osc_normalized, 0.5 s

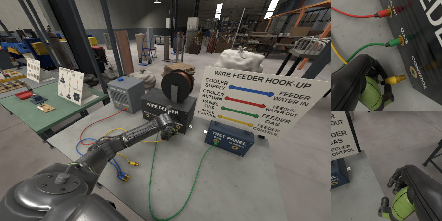R 408 -310 250, 24 44 -87, 70 -70 -16, 12, tips 17 27 106, 17 67 108, 6 43 74, -10 40 66, -21 39 60. L 539 209 46, 47 -52 -72, -2 -82 58, 4, tips 17 -33 107, 18 -58 108, 7 -46 62, -10 -43 56, -22 -42 51. Base. Camera 99 40 599, 70 37 -61, 47 -88 0

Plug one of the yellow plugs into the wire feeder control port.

[-0.002, 0.000, 0.001, 0.000, 0.000, 0.000, 0.74, 0.000, 0.000, 0.000, 0.000, 0.000, 0.000, 0.000, 0.000, 0.000, 0.000, 0.000, 0.000, 0.000, 0.000, 0.000, 0.088, -0.002, -0.017, -0.008, 0.010, 0.020, 1.00, 0.000, 0.000, 0.000, 0.000, 0.000, 0.000, 0.000, 0.000, 0.000, 0.000, 0.000, 0.000, 0.000, 0.000, 0.000, 0.000, 0.000, 0.000]
